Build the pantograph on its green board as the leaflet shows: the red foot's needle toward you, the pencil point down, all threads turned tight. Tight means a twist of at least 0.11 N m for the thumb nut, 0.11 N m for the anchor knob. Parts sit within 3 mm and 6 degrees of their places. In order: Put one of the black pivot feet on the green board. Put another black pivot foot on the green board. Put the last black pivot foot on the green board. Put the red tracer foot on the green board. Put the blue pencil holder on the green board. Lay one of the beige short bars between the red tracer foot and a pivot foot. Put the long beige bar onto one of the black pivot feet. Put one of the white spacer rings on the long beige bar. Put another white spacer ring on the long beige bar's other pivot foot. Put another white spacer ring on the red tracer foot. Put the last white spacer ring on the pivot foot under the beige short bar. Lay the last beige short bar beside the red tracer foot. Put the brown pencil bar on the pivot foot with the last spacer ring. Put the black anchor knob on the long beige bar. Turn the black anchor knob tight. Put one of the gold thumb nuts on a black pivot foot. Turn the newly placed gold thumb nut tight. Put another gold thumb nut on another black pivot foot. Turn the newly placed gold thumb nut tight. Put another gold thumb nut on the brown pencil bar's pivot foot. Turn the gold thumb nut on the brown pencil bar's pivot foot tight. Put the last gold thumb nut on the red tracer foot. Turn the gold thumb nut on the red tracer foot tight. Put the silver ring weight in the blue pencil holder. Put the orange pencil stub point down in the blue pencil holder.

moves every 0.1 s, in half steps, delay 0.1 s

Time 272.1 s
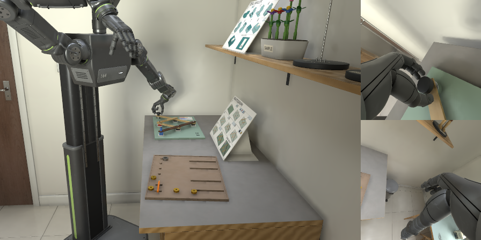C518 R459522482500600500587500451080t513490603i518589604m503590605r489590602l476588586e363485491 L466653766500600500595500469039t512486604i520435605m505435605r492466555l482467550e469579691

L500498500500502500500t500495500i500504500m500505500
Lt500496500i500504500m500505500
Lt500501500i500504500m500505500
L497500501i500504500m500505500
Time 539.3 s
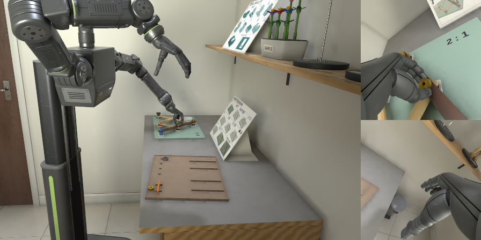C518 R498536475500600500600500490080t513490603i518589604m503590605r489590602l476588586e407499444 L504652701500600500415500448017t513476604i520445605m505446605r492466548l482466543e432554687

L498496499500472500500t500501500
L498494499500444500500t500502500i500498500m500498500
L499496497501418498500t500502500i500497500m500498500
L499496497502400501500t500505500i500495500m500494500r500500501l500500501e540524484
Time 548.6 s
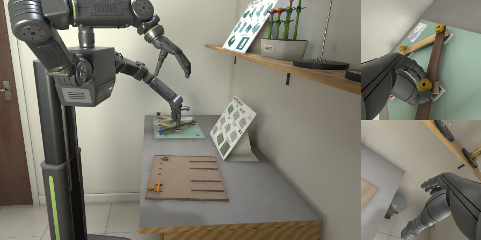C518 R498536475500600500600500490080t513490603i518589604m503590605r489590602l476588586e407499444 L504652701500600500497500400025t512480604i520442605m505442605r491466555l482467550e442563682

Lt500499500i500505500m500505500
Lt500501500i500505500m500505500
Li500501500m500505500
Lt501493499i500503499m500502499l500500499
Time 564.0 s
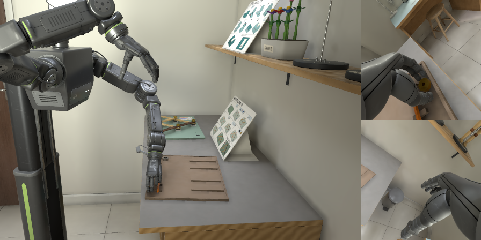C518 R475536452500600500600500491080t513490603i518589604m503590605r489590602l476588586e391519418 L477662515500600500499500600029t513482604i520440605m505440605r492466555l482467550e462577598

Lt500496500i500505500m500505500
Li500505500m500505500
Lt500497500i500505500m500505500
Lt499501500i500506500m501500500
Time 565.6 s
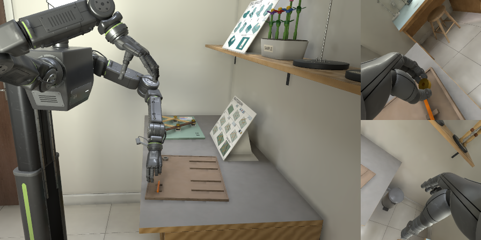C518 R475536452500600500600500491080t513490603i518589604m503590605r489590602l476588586e391519418 L477652515500600500499500600018t513477604i520446605m505446605r492466549l482466544e465571602

hold
L496482502
L496456502e512470507
L499448502t500491497r499499499e513464510
L499464502
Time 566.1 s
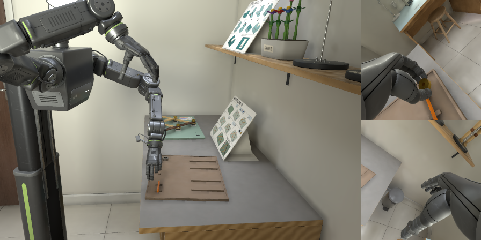C518 R475536452500600500600500491080t513490603i518589604m503590605r489590602l476588586e391520418 L477647515500600500499500600018t513477604i520446605m505446605r492465548l482465543e465569602

hold
hold
hold
L496498502
R498488503e502488501 L496488502e500490500
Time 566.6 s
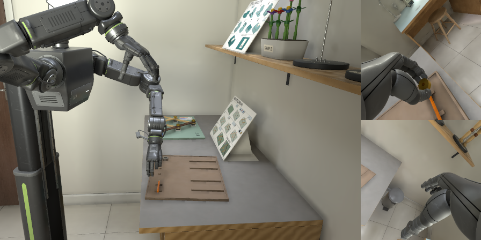C518 R475536452500600500600500491080t513490603i518589604m503590605r489590602l476588586e391520418 L478645515500600500499500600018t513477604i520446605m505446605r491465547l482465543e466566603

R498472503e502472501 L496472502e500474500
R498454503e502456501 L498454503e500458500
R496442502e503446502 L498442503e500448500
R496440502e503444502 L496440502e500446500
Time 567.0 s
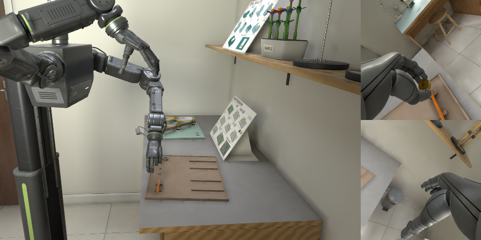C518 R475530452500600500600500491080t513490603i518589604m503590605r489590602l476588586e391516418 L477639515500600500499500600018t513477604i520446605m505446605r491465547l482465543e467562603

R496448502e502448501 L497448501e499450497
R498464503e501460498 L497466501e499462495
hold
hold
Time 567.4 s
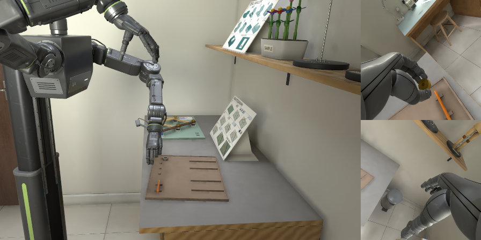C518 R475522452500600500600500491080t513490603i518589604m503590605r489590602l476588586e391507418 L477631515500600500499500600018t513477604i520446605m505446605r491465547l482465543e467553603

hold
hold
L498496503
hold
B500502501
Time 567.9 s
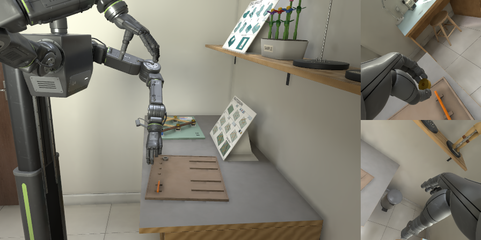C518 R475522452500600500600500491080t513490603i518589604m503590605r489590602l476588586e391506418 L477631515500600500499500600018t513477604i520446605m505446605r491465547l482465543e467552603

B501508502
B502517505
B503528508
B504537512
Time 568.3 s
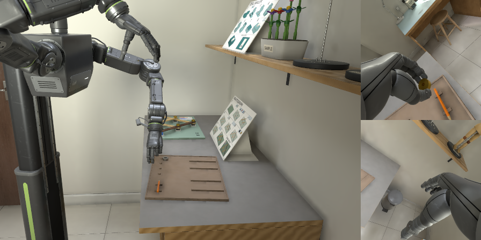C518 R476522454500600501600500491080t513490603i518589604m503590605r489590602l476588586e393506421 L478631518500600501499499600018t513477604i520446605m505446605r491465547l482465543e467552607

R500496516 B505546514
B506553516
B506559517
B506563519
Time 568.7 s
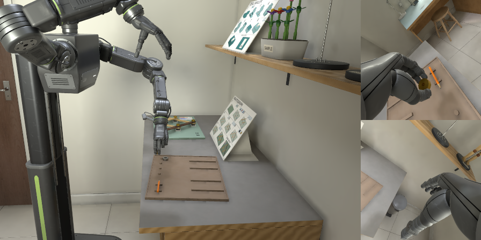C518 R484522479500600500600500495080t513490603i518589604m503590605r489590602l476588586e402505441 L483631543500600500495500600018t513477604i520446605m505446605r491465547l482465543e468552630

B506566520
B507568521
B507568521
B507567521
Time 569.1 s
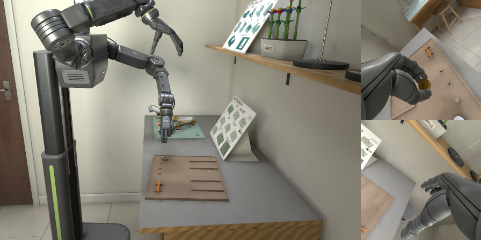C518 R494522518500600500600500502080t513490603i518589604m503590605r489590602l476588586e416506479 L488631581500600500488500599018t513477604i520446605m505446605r491465547l482465543e467552672

B506564520
B506560518
B506555516
B505548515
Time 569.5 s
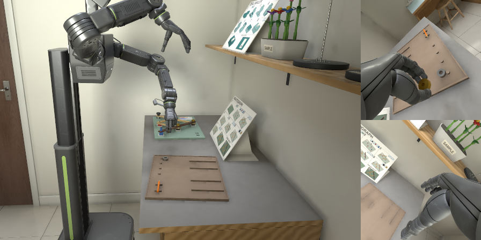C518 R500522549500600500600500507080t513490603i518589604m503590605r489590602l476588586e422506501 L491631612500600500483500599018t513477604i520446605m505446605r491465547l482465543e466552696

B504540513
B503532510
B503523506
B502512503
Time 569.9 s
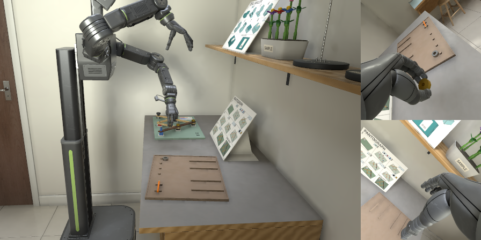C518 R503522572500600500599500511080t513490603i518589604m503590605r489590602l476588586e427506521 L492631635500600500479500598018t513477604i520446605m505446605r491465547l482465543e463552718

Lt500491498i499505498r500499500
hold
hold
hold
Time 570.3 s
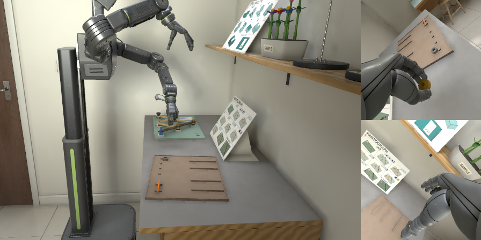C518 R503522575500600500599500512080t513490603i518589604m503590605r489590602l476588586e428506524 L492631637500600500478500598018t512477604i519447605m505446605r491464547l482465543e463552721

hold
hold
hold
hold
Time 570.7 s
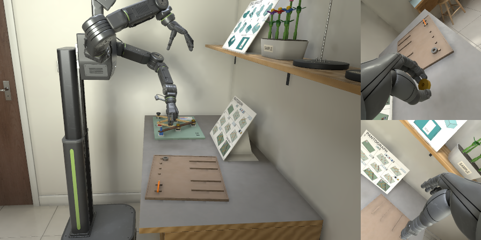C518 R503522575500600500599500512080t513490603i518589604m503590605r489590602l476588586e428506524 L492631638500600500478500598018t512478604i519447605m505446605r491464547l482465543e463552721

hold
L488504539500484500500
L479510583500466500500
L466514627497448501500
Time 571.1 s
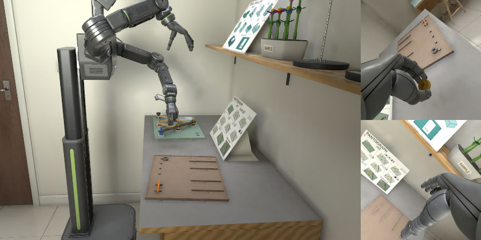C518 R503522574500600500599500512080t513490603i518589604m503590605r489590602l476588586e428506524 L491631641500600501473499596018t512478604i519447605m505446605r491464547l482465543e461553727

L460518649497438501500t501489498i500505499m500506498
L459520659500432500500t501488497i500506498
L458520661500426500500t501486496i499507498m500507497
L460522660500422500500
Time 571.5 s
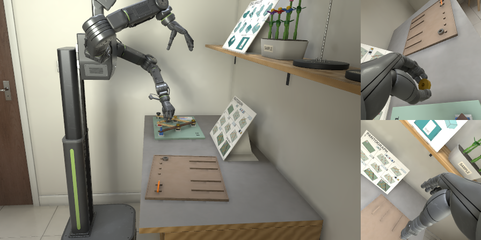C518 R503522575500600500599500512080t513490603i518589604m503590605r489590602l476588586e428506524 L485634663499600499444500583018t512477604i520447605m505446605r491464547l482465543e447559745

L460522660500420500500t502486496m500508497
L459524662500416500500
L458522664500414500500e387488556
L459522662500412500500e403478545
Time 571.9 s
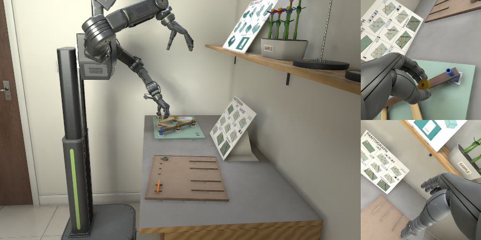C518 R503522575500600500599500512080t513490603i518589604m503590605r489590602l476588586e428506524 L477638695500600498409500540017t512477604i520448605m505447605r491464547l482465543e416562764

L462526654500414500500e422478533
L469540619500432500500
L479554578501454498500
L488544539502476501500
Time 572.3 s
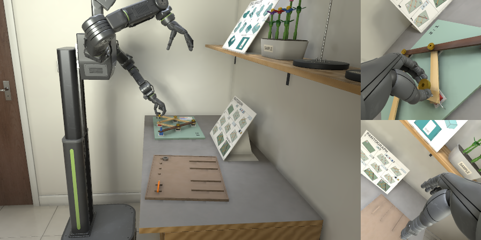C518 R503522575500600500599500512080t513490603i518589604m503590605r489590602l476588586e428506524 L471643718501600498400501497017t513477604i520448605m505447605r491464547l482465543e406559768

hold
hold
Lt501490498i500504499m500506498
hold
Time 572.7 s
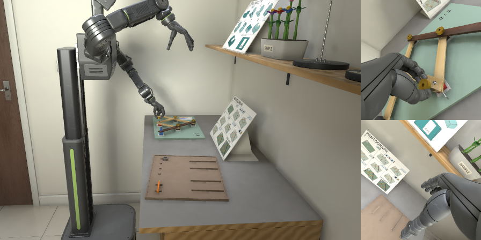C518 R503522575500600500599500512080t513490603i518589604m503590605r489590602l476588586e428506524 L470648723500600498401500487017t513477604i520448605m505447605r491464547l482465543e405561767

hold
hold
L498500499
L501502498
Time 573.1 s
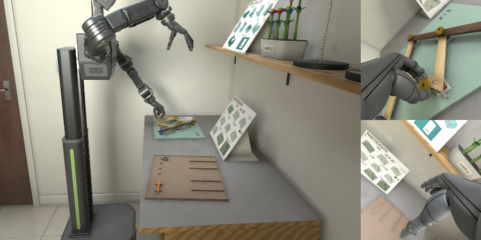C518 R503522575500600500599500512080t513490603i518589604m503590605r489590602l476588586e428506524 L470648723500600499401500487018t513477604i520448605m506446605r491464547l482465543e405561767

hold
L498500499
hold
hold
Le509494501
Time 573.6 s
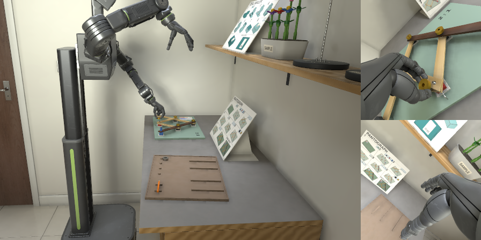C518 R503522575500600500599500512080t513490603i518589604m503590605r489590602l476588586e428506524 L470649723500600499401500487018t513477604i520448605m506446605r491464547l482465543e405562767

Le520486502
L500498500e530478504
Le536476503
Le537474501
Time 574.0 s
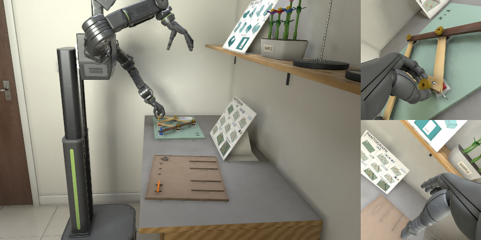C518 R503522575500600500599500512080t513490603i518589604m503590605r489590602l476588586e428506524 L470649723500600499401500487018t513477604i520448605m506446605r491464547l482465543e408560767

Le538474499
Lt502489497i499504499
hold
hold
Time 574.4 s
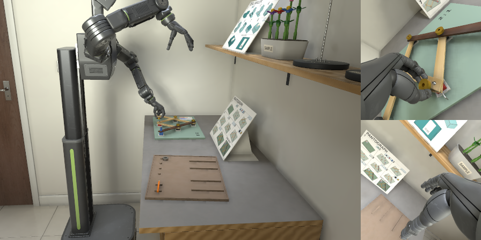C518 R503522575500600500599500512080t513490603i518589604m503590605r489590602l476588586e428506524 L470649723500600499401500487018t513477604i520447605m506446605r491464547l482465543e414556768

hold
hold
Le514490499
Le520488498
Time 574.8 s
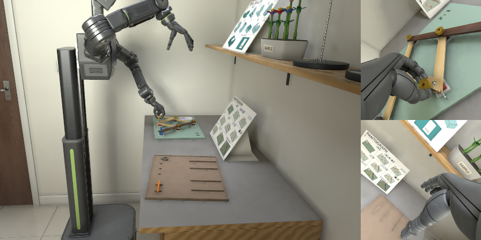C518 R503522575500600500599500512080t513490603i518589604m503590605r489590602l476588586e428506524 L470649723500600499401500487018t513477604i520447605m506446605r491464547l482465543e415555768

Le523486497
hold
hold
hold
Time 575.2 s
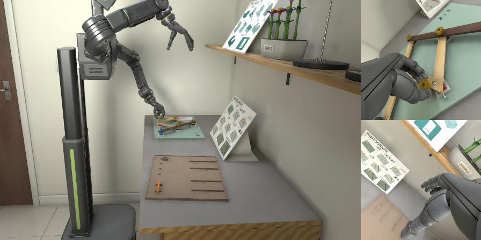C518 R503522575500600500599500512080t513490603i518589604m503590605r489590602l476588586e428506524 L470649723500600499401500487018t513477604i520447605m506446605r491464547l482465543e417553767

hold
L501500494503500499500
L504502486507500500500
L506506482509500501500
L506508485509500501500
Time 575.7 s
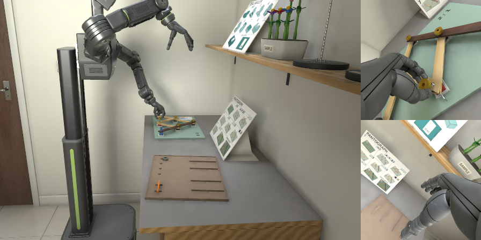C518 R503522575500600500599500512080t513490603i518589604m503590605r489590602l476588586e428506524 L471649721500600502401500487018t513477604i520447605m506446605r491464547l482465543e420555766

L503510490
L500512496
hold
L497504501
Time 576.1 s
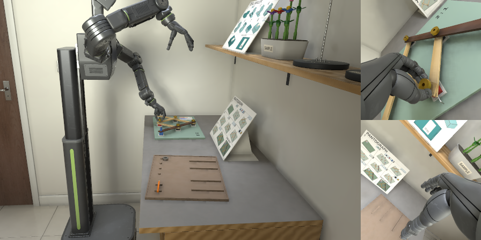C518 R503522575500600500599500512080t513490603i518589604m503590605r489590602l476588586e428506524 L472651720500600504401500487018t513477604i520447605m506446605r491464547l482465543e422557764

hold
hold
hold
L497500501500522500500
L497500501500546500500e497480510
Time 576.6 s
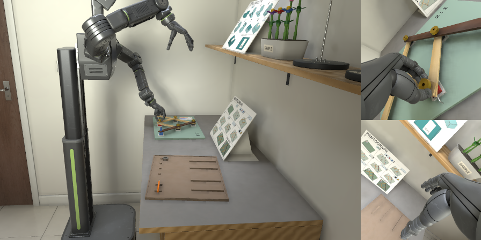C518 R503522575500600500599500512080t513490603i518589604m503590605r489590602l476588586e428506524 L472651720500600504400500490018t514477604i520447605m506446605r491464547l482465543e421556765

L496500502500568500500
L496500502500578500500
L496500502500584500500
L497498501500586500500t499488497i499507498m499507497
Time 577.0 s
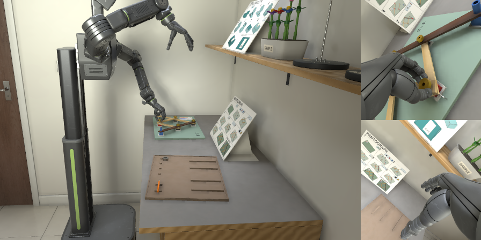C518 R503522575500600500599500512080t513490603i518589604m503590605r489590602l476588586e428506524 L472651720501600504404500528018t514477604i520446605m506447605r491464547l482465543e420553767

L497498501500588500500t499486496m499508497
L497500501500588500500
L497500501500588500500
L497500501500588500500e537490485
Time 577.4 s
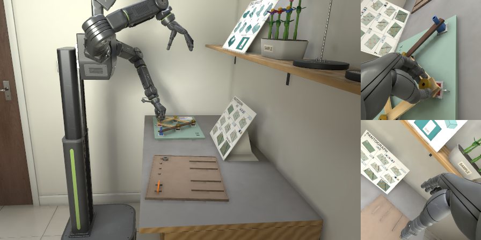C518 R503522575500600500599500512080t513490603i518589604m503590605r489590602l476588586e428506524 L472651720504600503438500579017t514477604i520447605m505447605r491464547l482465543e424547766

L497500501500586500500t500485496
L497498501501586503500
L497498501502586501500e535510477
L499500502502588501500
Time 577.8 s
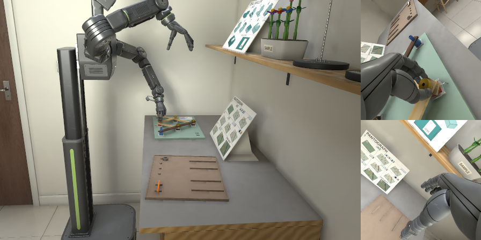C518 R503522575500600500599500512080t513490603i518589604m503590605r489590602l476588586e428506524 L471651720505600501481500598017t514477604i520447605m505447605r491464547l482465543e429547764

L497500501500588500500
L498500499499586502500
L498500499502586501500e542520460
L500500500502586501500
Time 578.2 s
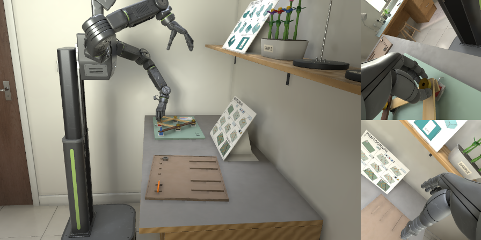C518 R503522575500600500599500512080t513490603i518589604m503590605r489590602l476588586e428506524 L472651720505600498534500594017t514477604i520447605m505447605r491464547l482465543e436550759

L497500501502586501500t499486496i498508498
L497500501502586501500
L499500502502588501500
L500500500500588500500
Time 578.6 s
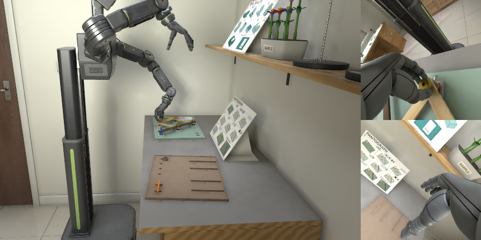C518 R503522575500600500599500512080t513490603i518589604m503590605r489590602l476588586e428506524 L472651720503600497582500557017t513477604i520447606m505447605r491464547l482465543e446552750

L500500500500588500500
L499500502501586498500
L499500502503580499500
L498500499503570499500
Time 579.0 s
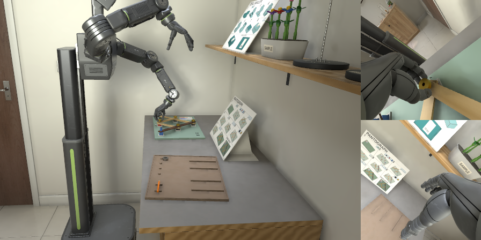C518 R503522575500600500599500512080t513490603i518589604m503590605r489590602l476588586e428506524 L472651720501600496599499513017t513477604i520447606m505447605r491464547l482465543e451552744

L498500499500546500500
L497500501500522500500
Lt498488497i499507498m501506498
Lt498490497i499506498m501505498
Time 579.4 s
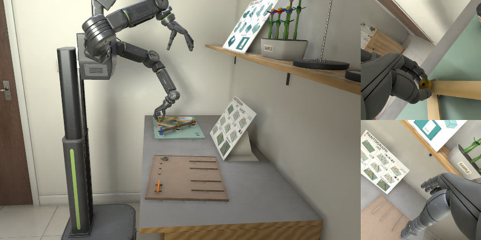C518 R503522575500600500599500512080t513490603i518589604m503590605r489590602l476588586e428506524 L472651720500600496599500487017t513477604i520447606m505447605r491464547l482465543e454551740

hold
Lt499492498i500504499m500504498
Lt500497500i500501500m500501500
L500500500500494500500t501500500i500499500m499500500
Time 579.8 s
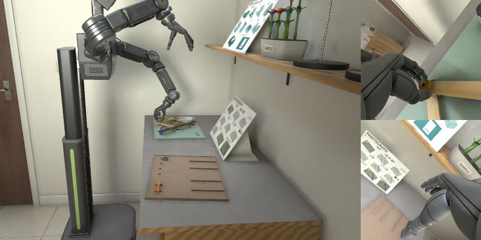C518 R503522575500600500599500512080t513490603i518589604m503590605r489590602l476588586e428506524 L472651720500600496599500487018t512478604i520447605m506447605r491464547l482465543e454551740

L500498500504466500500t501501500i500498500m500499500
L498496499507430500500t500502500i500498500m500498500e491502515
L497496501506394501500t500502500i500497500m500498500
L497496501503372502500t500505500i500494500m500493500r500501501l500500501
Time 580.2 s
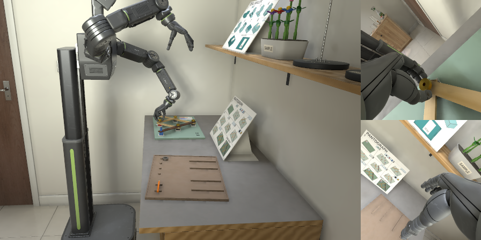C518 R503522575500600500599500512080t513490603i518589604m503590605r489590602l476588586e428506524 L472651720501600499599500513022t512480605i520444606m505445605r491464547l482465543e453551741

L498498503500362500500t500503500r500501504l501502502
L498498503498358499500r500501503l500502504
L498498503498358499500r500501505l500501503
L496498502498356499500r500501504l500500502
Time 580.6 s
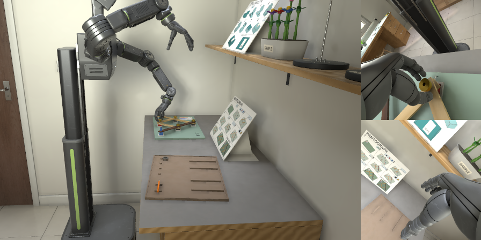C518 R503522575500600500599500512080t513490603i518589604m503590605r489590602l476588586e428506524 L472651720500600501556499583031t512483605i520439606m505438605r492465550l482467546e444552752

L496498502498356499500r500501504l500500501
L497498501497356498500r500500502l500500501
L497498501497358498500l500500501
L495498501498358499500r500500501l500500501
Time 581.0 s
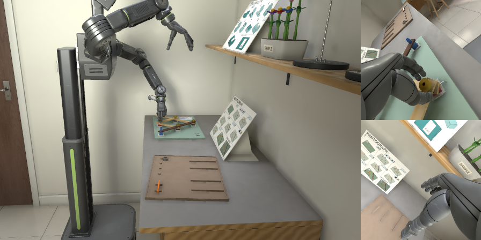C518 R503522575500600500599500512080t513490603i518589604m503590605r489590602l476588586e428506524 L472651720500600500461500592032t512483605i520439606m505438605r492466555l482467548e426549765

L496498500499358497500l501500501e475492515
L496498500499356497500l501500501e469518509
L493500503500356500500l500500501
L492500502500358500500l500500501
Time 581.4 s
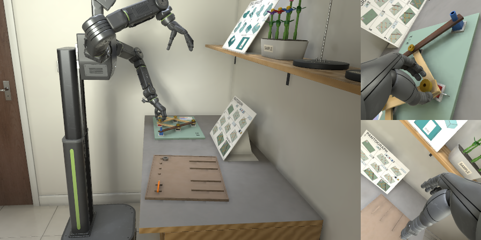C518 R503522575500600500599500512080t513490603i518589604m503590605r489590602l476588586e428506524 L472651720501600500404501528032t512483605i520439606m505438605r492466556l482467549e421550767

L496500500500368500500l500500501e514554473
L497500498500384500500
L498500496500422500500
hold
